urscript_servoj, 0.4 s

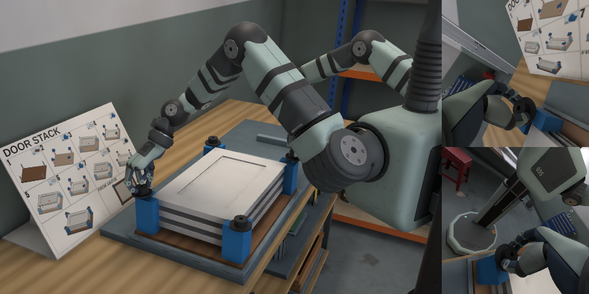R joints 122 -6 6 72 -67 -72 -86, 438 -49 172, -2 -1 -100, -91 41 2, 24, tips 13 21 104, 20 57 105, 5 59 105, -8 36 47. L joints 134 9 -2 94 49 -27 60, 491 424 166, 0 0 -100, 11 -99 0, 25, tips 13 -20 104, 20 -57 105, 5 -58 105, -9 -36 47. Torso joints 703. Base. Camera -424 838 716, 74 -53 -41, -57 -82 3
servoj([2.1248, -0.1067, 0.1066, 1.2555, -1.1753, -1.2483, -1.4928]) # right
rq_move(178) # right
set_thumb([0.013, 0.021, 0.104]) # right
set_index([0.020, 0.057, 0.105]) # right
set_middle([0.005, 0.059, 0.105]) # right
set_ring([-0.008, 0.036, 0.047]) # right
servoj([2.3423, 0.1652, -0.0279, 1.6438, 0.8601, -0.4708, 1.0458]) # left
rq_move(177) # left
set_thumb([0.013, -0.020, 0.104]) # left
set_index([0.020, -0.057, 0.105]) # left
set_middle([0.005, -0.058, 0.105]) # left
set_ring([-0.009, -0.036, 0.047]) # left
set_torso([0.703])
set_base([0.000, 0.000, 0.0000])

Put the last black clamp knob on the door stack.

servoj([2.0405, -0.0196, 0.2496, 1.1819, -1.1440, -1.3966, -1.4215]) # right
rq_move(224) # right
set_thumb([0.014, 0.033, 0.102]) # right
set_index([0.019, 0.051, 0.103]) # right
set_middle([0.004, 0.053, 0.104]) # right
set_ring([-0.008, 0.035, 0.047]) # right
servoj([2.3444, 0.1667, -0.0280, 1.6471, 0.8597, -0.4685, 1.0467]) # left
rq_move(224) # left
set_thumb([0.013, -0.032, 0.101]) # left
set_index([0.018, -0.051, 0.104]) # left
set_middle([0.005, -0.052, 0.103]) # left
set_base([0.000, 0.000, -0.0001])
